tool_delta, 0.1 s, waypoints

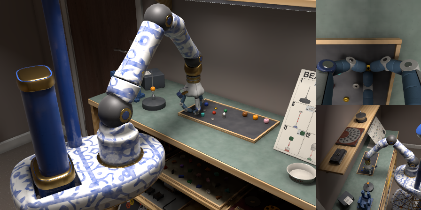R 122 685 1386, 0 100 0, -26 0 96, 8, tips 0 -12 132, 11 6 132, -11 5 132. Base. Camera 694, -2 42 91, 100 5 0

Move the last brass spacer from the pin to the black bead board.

R500500487500500499513t500494500i506504500m494504500 B500500500
